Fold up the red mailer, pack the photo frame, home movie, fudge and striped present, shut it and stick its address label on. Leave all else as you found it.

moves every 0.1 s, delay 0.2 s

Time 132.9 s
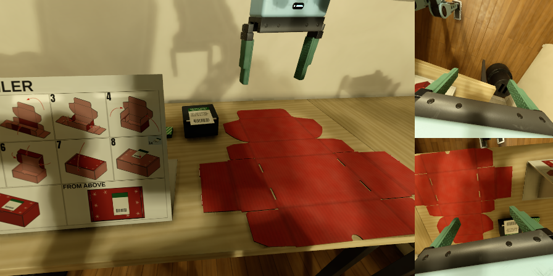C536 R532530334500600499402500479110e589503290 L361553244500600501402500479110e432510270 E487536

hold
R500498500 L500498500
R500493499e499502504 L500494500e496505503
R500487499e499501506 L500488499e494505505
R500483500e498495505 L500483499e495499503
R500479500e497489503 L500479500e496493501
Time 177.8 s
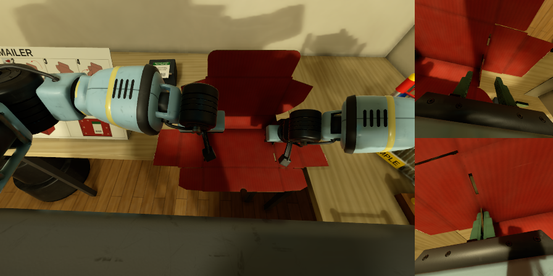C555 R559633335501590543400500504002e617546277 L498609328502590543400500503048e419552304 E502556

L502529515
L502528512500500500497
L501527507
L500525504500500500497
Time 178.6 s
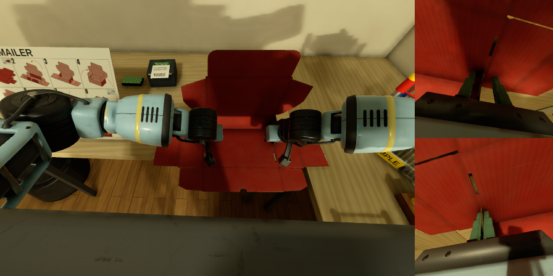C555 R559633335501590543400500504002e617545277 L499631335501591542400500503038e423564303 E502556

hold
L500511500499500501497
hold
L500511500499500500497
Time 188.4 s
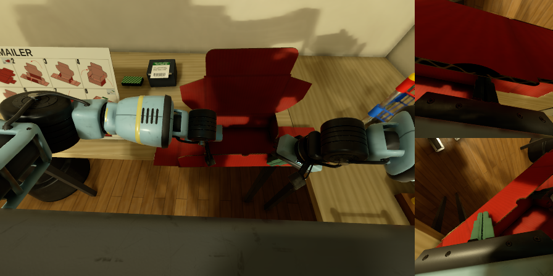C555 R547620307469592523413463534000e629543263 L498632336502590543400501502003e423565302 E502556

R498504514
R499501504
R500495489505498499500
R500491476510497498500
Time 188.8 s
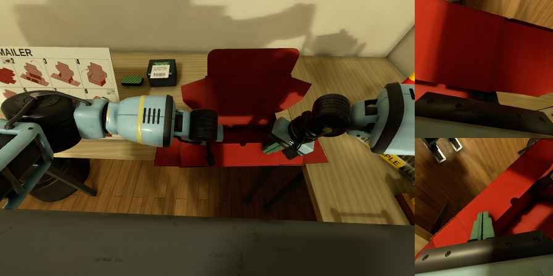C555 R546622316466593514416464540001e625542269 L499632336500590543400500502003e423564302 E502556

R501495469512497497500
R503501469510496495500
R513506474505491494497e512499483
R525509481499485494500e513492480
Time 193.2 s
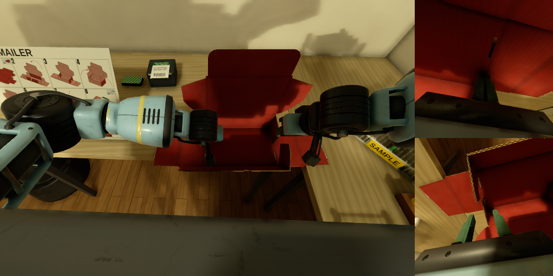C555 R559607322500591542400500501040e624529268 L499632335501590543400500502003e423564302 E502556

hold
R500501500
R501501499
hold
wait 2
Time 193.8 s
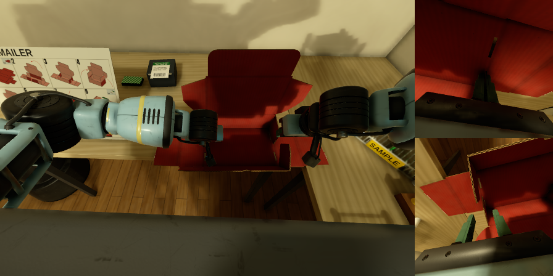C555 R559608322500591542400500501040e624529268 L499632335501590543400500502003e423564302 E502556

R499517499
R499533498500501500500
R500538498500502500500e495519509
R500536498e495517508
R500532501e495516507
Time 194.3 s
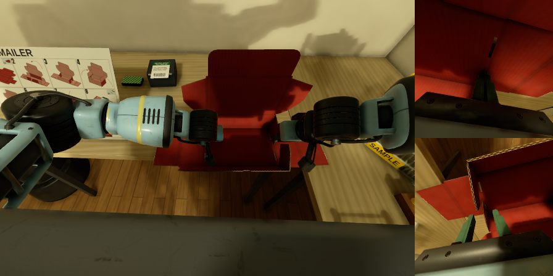C555 R559613321501591542400500501040e623533270 L499632336501590543400500502003e423564302 E502556

R500526505e494514507
R500516512
R500508517500500500493
R500509518
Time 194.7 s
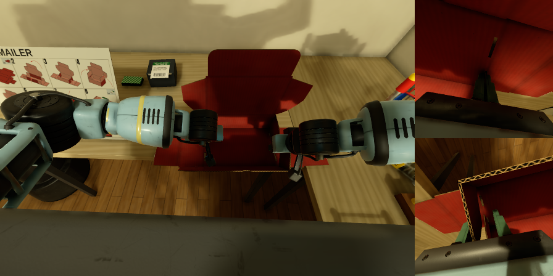C555 R559627321501591542400500502040e621540273 L499632335501590543400500502003e423564302 E502556

R500510517500500500493
R500511515
R500511513501500500493
R500508508
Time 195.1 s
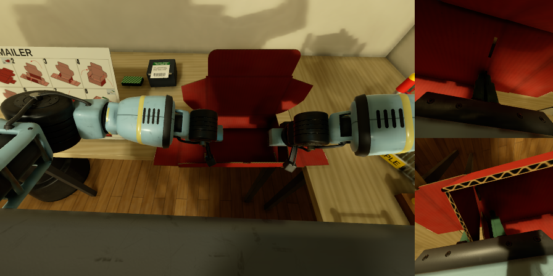C555 R559630329501591541400500502027e618540277 L499632335501590543400500502003e423564302 E502556

R500505502501500500496
hold
hold
R501503499501500500494 L499502500495500500492
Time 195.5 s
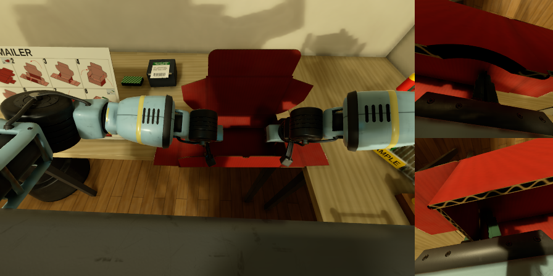C555 R559632333501591541400500502016e616541278 L499632335501590543400500502003e423564302 E502556

L500498501492500500500
R501504499501500500497 L500498502493500500500
hold
R501504499501500501497
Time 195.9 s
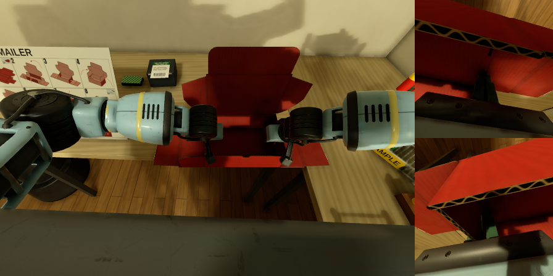C555 R559632333501591541400500502010e616541278 L499631335501592538400500503003e424563303 E502556

hold
R500504498501499500500
hold
hold
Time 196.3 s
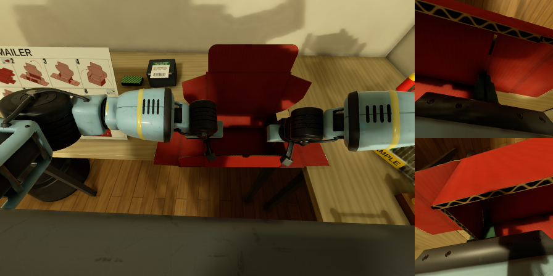C555 R559632333501591541400500503003e616542278 L499631336501593536400500503002e423563303 E502556

R499504499 L500501500500500500520
hold
hold
hold
hold
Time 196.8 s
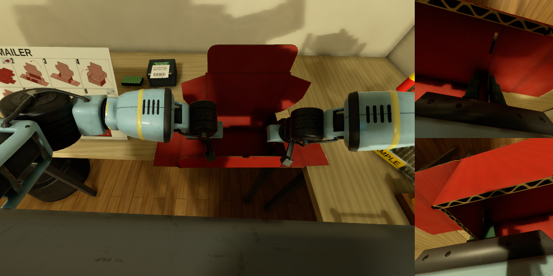C555 R559632333501591541400500502003e616541278 L499631336501593536400500502022e423563303 E502556

hold
L500487498499500500500
R501505499 L500464493497500500500
L499449488496501500493
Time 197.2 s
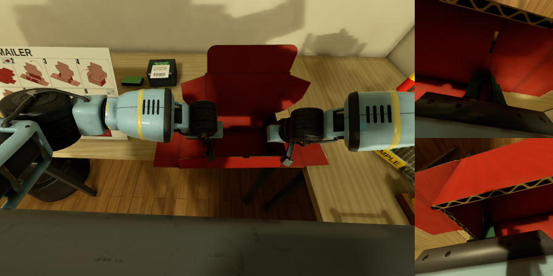C555 R559632333501591541400500502003e616541278 L499631335501593536400500502022e424563303 E502556

L497448484495501499500
L491461474493501496493
R501506499 L483480460490502491500
L479495449488503489497
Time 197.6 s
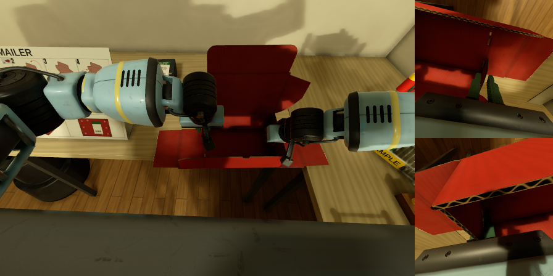C555 R559632333500591542400500502003e616542278 L498612331502595531400501504015e420554304 E502556

L481503445489503489500
L486509450491502490497
L489516462493501491500
L493522477494501494500
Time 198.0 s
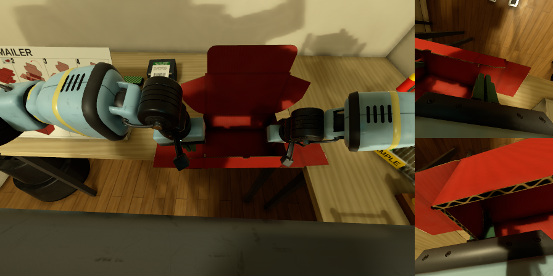C555 R559632333500591541400499502003e617542278 L489608308518597515402518507000e403555299 E502556

L497529492496500497500
L499533501497500498500
L499534503498500498500
L498525510
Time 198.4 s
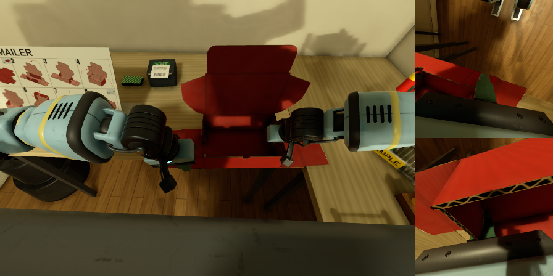C555 R559632333500591541400499502003e616542278 L486618299526596507404526505000e394562293 E502556

L497510524
L499501533499500500500
L505499534498500500500
L513500532498500501500e520494513
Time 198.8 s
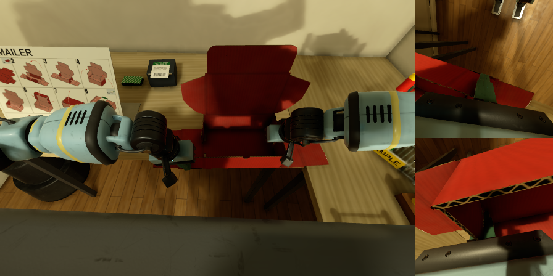C555 R559632333501591541400500502003e616542278 L485626307528596506404527505000e394567291 E502556

L520501527497500502500
L526503520496500503500
L530505512496500505500
L532505503496500506500
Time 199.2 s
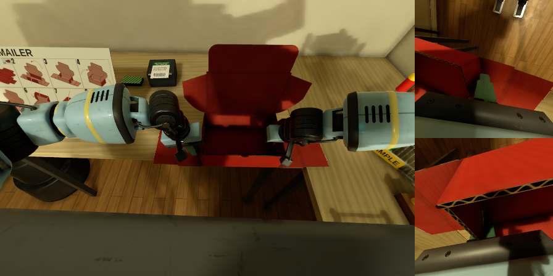C555 R559632333501591541400500504003e616542278 L492627319526597501403526504000e402565296 E502556

L532506493496499506500
L528506484497500505500
L524504476497500504500
L516502479
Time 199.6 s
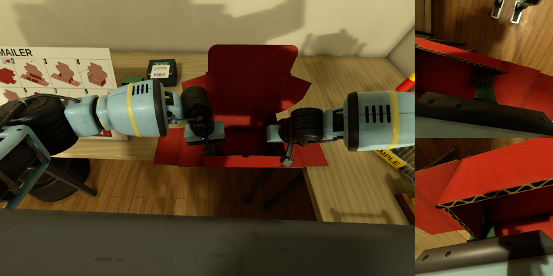C555 R559632333501591541400500503003e616542278 L506629318517598495401517502000e420566301 E502556

L507501490499500501500
L497500504500500500500
L489499518501500498500
L481498524503500497500
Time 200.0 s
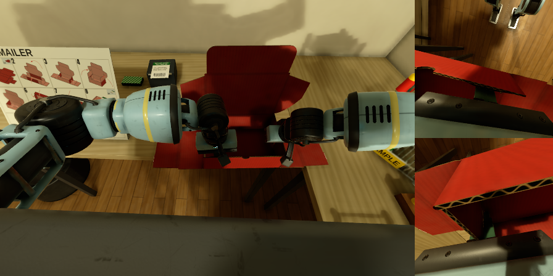C555 R559632333500591541400499502003e616542278 L511630311514599493401514502000e427567302 E502556

L476497521503500496500
L473496514503500495500
L470496506503500495500
L470497498503500495500
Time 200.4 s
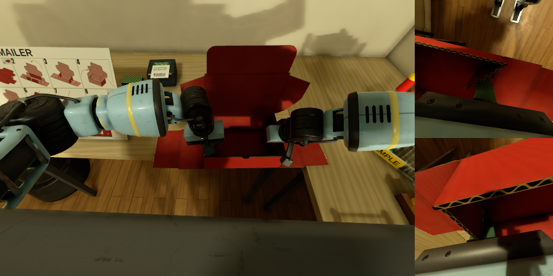C555 R559632333500591541400499502003e616542278 L502628320519598497402519503000e420566301 E502556

L472497491503500496500
L479497490502500497500
hold
L499500500
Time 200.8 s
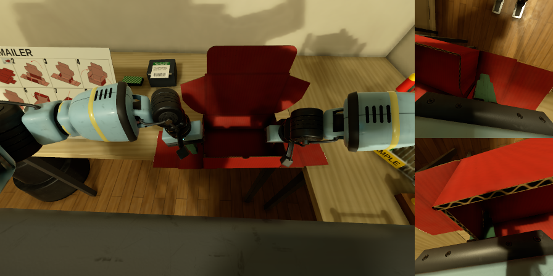C555 R559632333500591541400499502003e616542278 L491627319525597501403525504000e403566296 E502556

hold
hold
L491499495496490495540
L483498489491481490540
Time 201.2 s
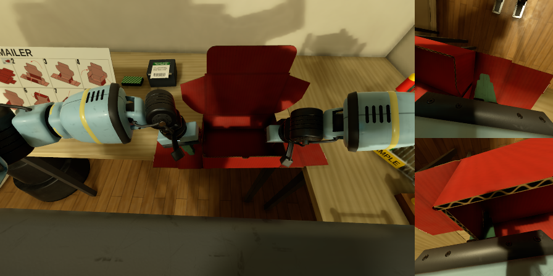C555 R559632333500591541400499502003e616542278 L488627318526596501404526504000e400566295 E502556

L479498487489478489540
R501505500 L480496489489477489540
L480496489489477489539
L480497488489478489500
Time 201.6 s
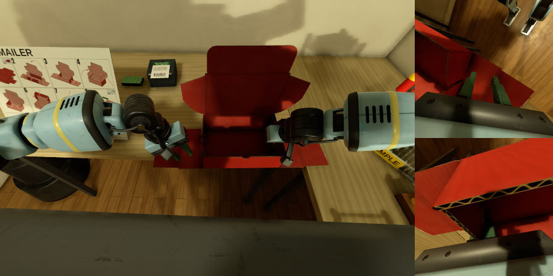C555 R559632333500591541400499502003e616542278 L481625314539592498411537474042e390567288 E502556

L480497489490478489500e469496470
L480496490490478488500
R501504500 L480496489489478488500
L479496490489478489500
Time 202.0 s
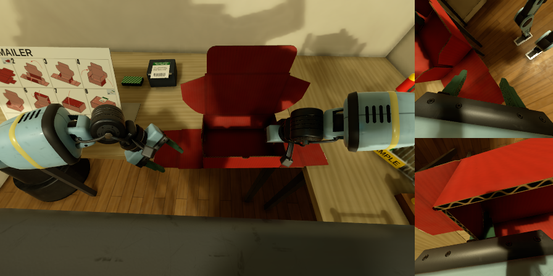C555 R559632333500591541400499502003e616542278 L472624309554584500433543440074e376567276 E502556

L479496490490478489500
L479498490490477489500
L476506491490477490500
L472515493491478491500
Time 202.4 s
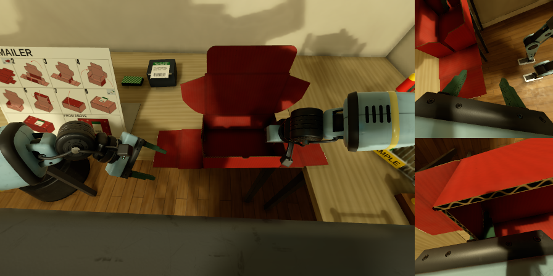C555 R559632333500591541400499502003e616542278 L463622305567574508466539415074e364564261 E502556

R501503500 L468523494491478493500
L469528495492480494500
L484536496496488496500
L502541497499496499500
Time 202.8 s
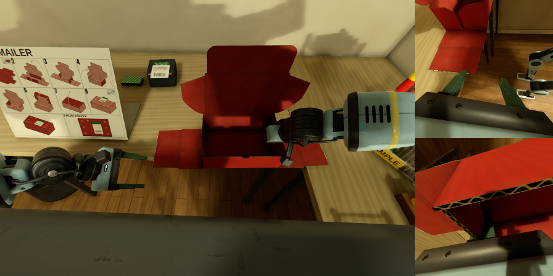C555 R559632333500591541400499502003e616542278 L450629302570568521502528404074e357560247 E502556

L516535499
L523524501e512522516
R501502499 L526517502500500500500e513521516
L525513502
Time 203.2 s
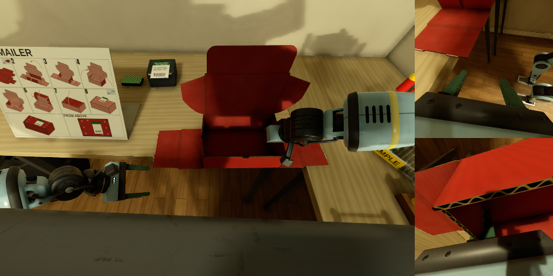C555 R559632333500591541400500502003e616542278 L452644301570567524509525404074e359566247 E502556

L516508500
R501502500
hold
L500500500
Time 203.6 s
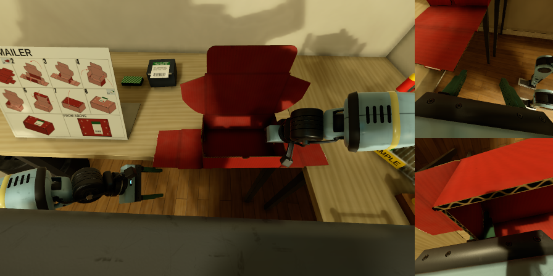C555 R559632333500591541400500502003e616542278 L460649301570567525510526404074e364574252 E502556

L501498500
R501504500 L501485501
R501505500 L501471502501502501500
R501507500 L501465503504505501500
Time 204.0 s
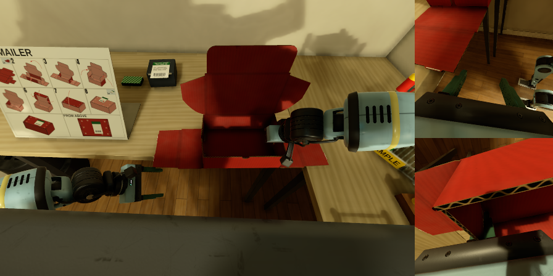C555 R559632333500591541400500502003e616542278 L461648301570567525509526404074e364574252 E502556

R501508500 L501466503506508501500
L503469505509515502500
L507473508513521502500
L516479513514523502500
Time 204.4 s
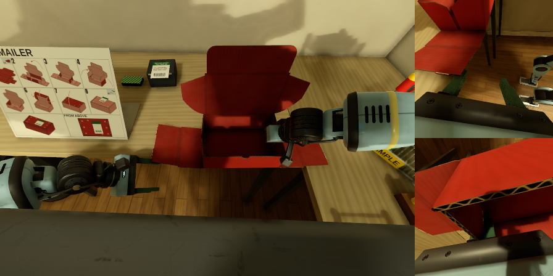C555 R559632333500591541400499502003e616542278 L461633302571566522499532405074e361568252 E502556

L523485517514524502500
L524488521515524502500
L522489524515524501500
L521488525513522501500e521506530
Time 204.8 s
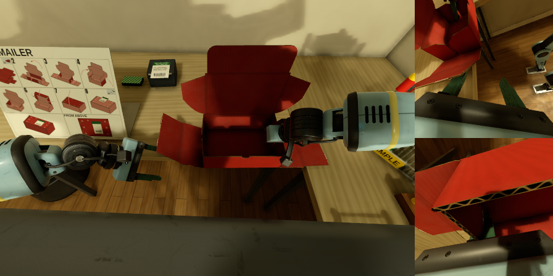C555 R559632333501591541400500502003e616542278 L467625307575565512471549418074e364567259 E502556

L521487525512519501500
L523484521508511501500
L525482516
L526484511500500500500
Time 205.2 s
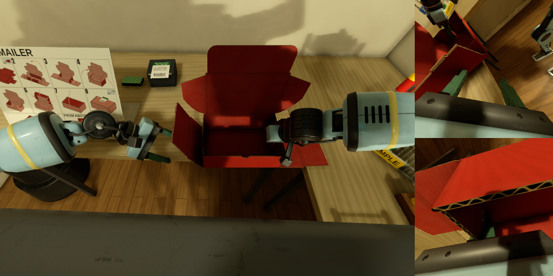C555 R559632333501591541400500503003e616542278 L477619318577564499446564445074e373571271 E502556

L527488507
L527492505
L527495505
L526500507501500501500
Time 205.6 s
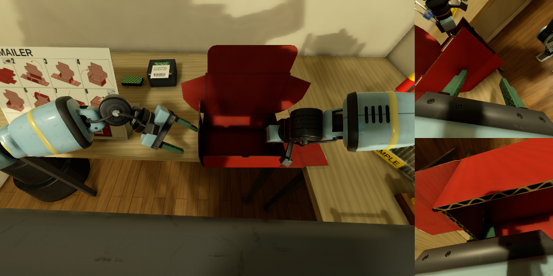C555 R559632333501591541400500503003e616542278 L487613321577564499445564446074e381571280 E502556

L524503509501500502500
L515503507
L506502503e505498505
hold
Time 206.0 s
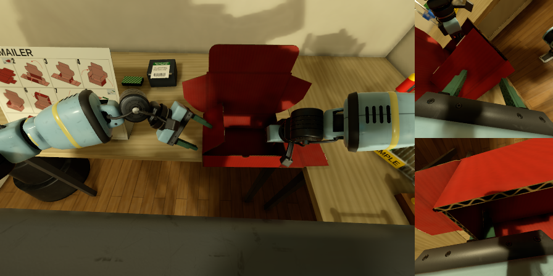C555 R559632333501591541400500503003e616542278 L499612324575566499444564447074e389572286 E502556

L501502500500501500500
hold
hold
L504504502506506507495
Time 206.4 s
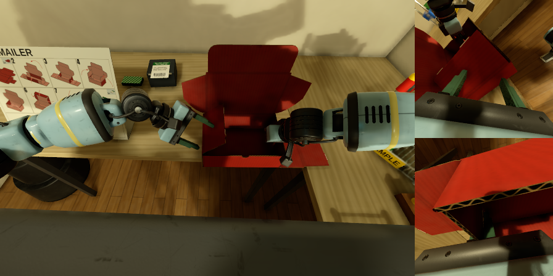C555 R559632333501591541400500503003e616542278 L500612324576566499444564447074e390571287 E502556

L507506504512512513500
L508506505514514516495
L506507505514515517495
L504507505513515517495
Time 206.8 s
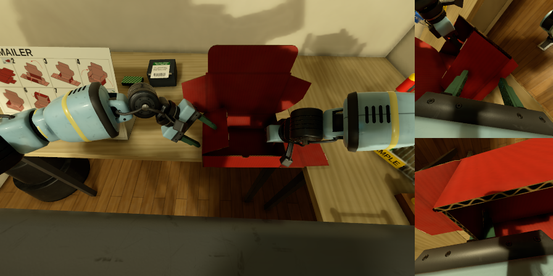C555 R559632333501591541400500503003e616542278 L501613325569572500434563459069e394569290 E502556

L503508506512515518495
L502509507512514518495
L502510509512513518495
L501513512513508520495
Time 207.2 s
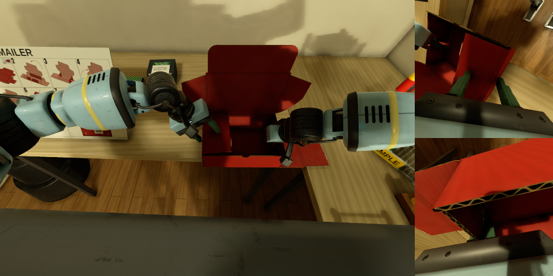C555 R559632333501591541400500503003e616542278 L503615327547588504412547491057e403563297 E502556

R500508499 L501515516514503520495
L500517518515499518495
L500520520516496516495
L499523519516495513500e527500505
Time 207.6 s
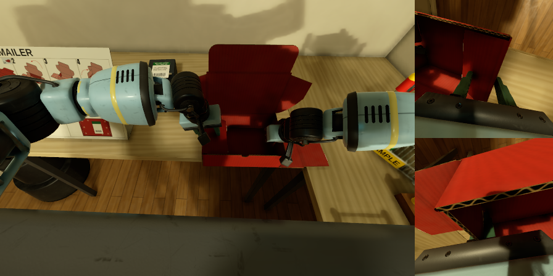C555 R559632333502591541400500504003e616542278 L503619332521596519402520507047e415557303 E502556

L499521517515496510495e523503503
L497515511510498506500
L496510505504500502495
L494508502
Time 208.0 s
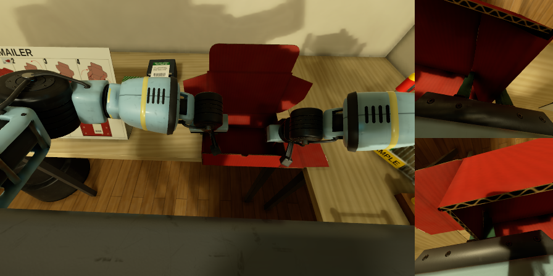C555 R559632333502591541400500504003e616542278 L503626339501591541400500503041e427556305 E502556

L494505501500500500495
L494502501
L495501501500499500495
L495501501
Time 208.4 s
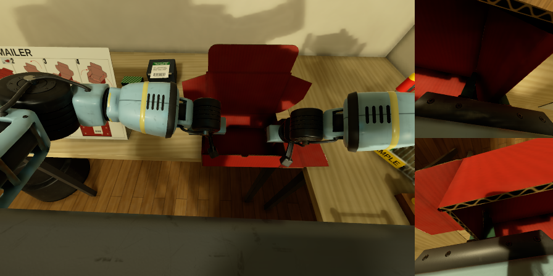C555 R559632333501591541400500503003e616542278 L501628339501591542400500504031e426557305 E502556

L496501502500499501495
L496501502
L496501502500499501495
hold
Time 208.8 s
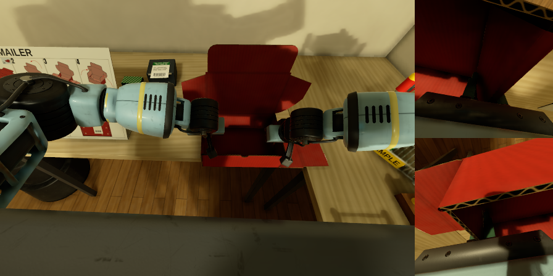C555 R559632333501591541400500503003e616542278 L500628339503591542400501503027e425557304 E502556

L497501502500500502505
hold
L497501502500499502505
hold
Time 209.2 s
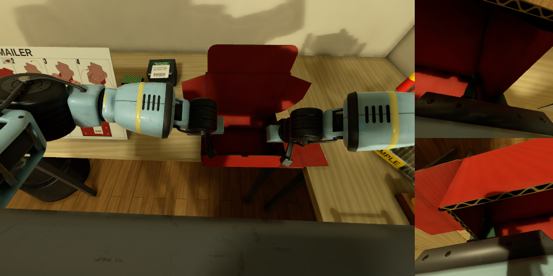C555 R559632333501591541400500503003e616542278 L500628339503591542400502503025e424557304 E502556

L497501502500499503505
hold
hold
hold
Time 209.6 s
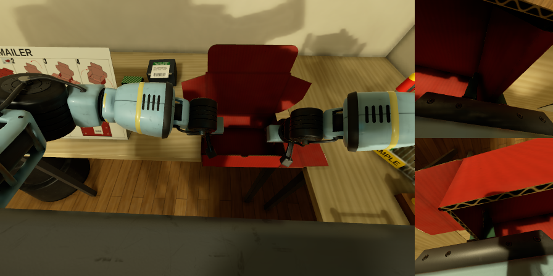C555 R559632333501591541400500503003e616542278 L500628339503591542400502503023e424557304 E502556

L498501502500500502505
hold
hold
L498501501500499502505
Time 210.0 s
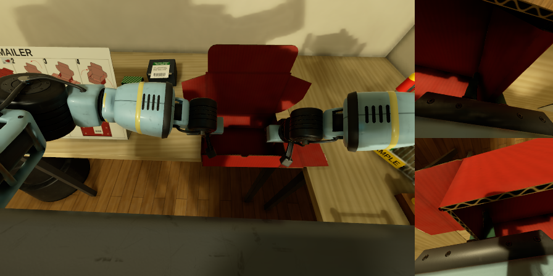C555 R559632333501591541400500503003e616542278 L500628339503591542400502503022e424557304 E502556

L499501501500500501500
L500501501500501499500
L501501501500502497505
L503501501500503496505
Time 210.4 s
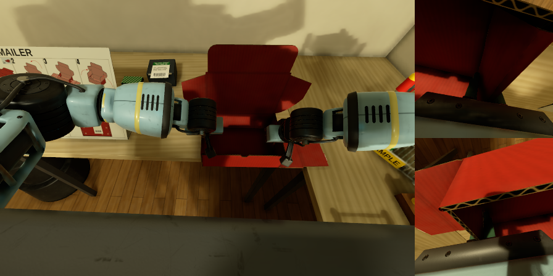C555 R559632333501591541400500503003e616542278 L500628339504590542400503503021e424557304 E502556

L504501501500502499505
L504501501500499504505
L504501501500497508500
L504500500500496510500
